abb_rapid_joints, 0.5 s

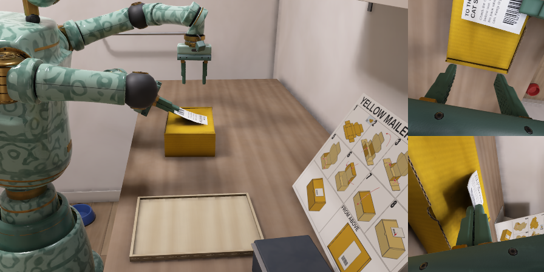R joints 96 4 -103 117 81 -147 81, 499 19 120, 89 -8 -44, 44 -3 90, 0. L joints 118 23 -97 79 142 -114 -1, 568 119 189, -1 1 -100, -100 8 1, 57. Torso joints 243. Base. Camera 473 -1164 542, 9 91 -40, 100 -10 1
T_ROB_R: MoveAbsJ [96.4,3.8,-102.6,117.1,81.2,-146.6,80.9], vmax, fine, tool0;
T_ROB_R: g_MoveTo 0.3;
T_ROB_L: MoveAbsJ [117.7,22.9,-96.6,78.8,142.2,-114.5,-1.3], vmax, fine, tool0;
T_ROB_L: g_MoveTo 57.3;
Set_torso [242.7];
Set_base [0.0,0.0,0.0];

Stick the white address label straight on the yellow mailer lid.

T_ROB_R: MoveAbsJ [94.1,3.3,-105.0,116.2,78.1,-145.7,81.6], vmax, fine, tool0;
T_ROB_R: g_MoveTo 0.0;
T_ROB_L: MoveAbsJ [110.9,11.0,-96.7,72.3,133.8,-107.5,0.8], vmax, fine, tool0;
T_ROB_L: g_MoveTo 27.3;
